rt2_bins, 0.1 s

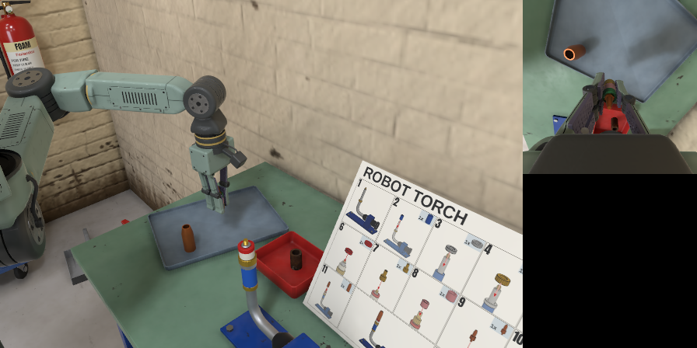R 629 -96 114, 0 0 -100, 99 -10 0, 17. Base. Camera -3 -650 673, 71 49 -51, 53 -84 -7

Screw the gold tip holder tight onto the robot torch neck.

0 121 120 137 129 129 142 236 128 128 128
